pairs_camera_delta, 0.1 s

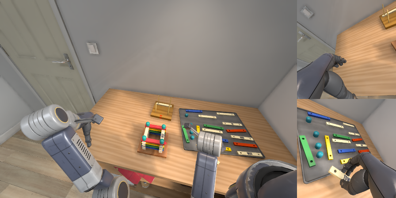R 285 256 566, 1 77 64, 81 -37 44, 13, tips 15 31 124, 24 59 125, 7 59 125, -10 41 57, -22 41 52. L -243 141 493, 0 77 64, 13 63 -77, 96, tips 15 12 123, 21 -106 124, 4 -106 125, -13 -107 122, -28 -104 102. Base. Camera 626, 0 -77 -64

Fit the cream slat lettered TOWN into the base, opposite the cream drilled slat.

R: position x=-12 y=-16 z=+10 rotation rx=-0.1 ry=-2.2 rz=-1.2 grip=-13 thumb thumb_x=+2 thumb_y=+19 thumb_z=-6 index index_x=-2 index_y=-8 index_z=-3 middle middle_x=-1 middle_y=-8 middle_z=-4 ring ring_x=+0 ring_y=+1 ring_z=-1 little little_x=+0 little_y=+0 little_z=+0 | L: position x=+0 y=+0 z=+0 rotation rx=+0.0 ry=+0.0 rz=+0.0 | base forward=+0 left=+0 turn_left=+0.0
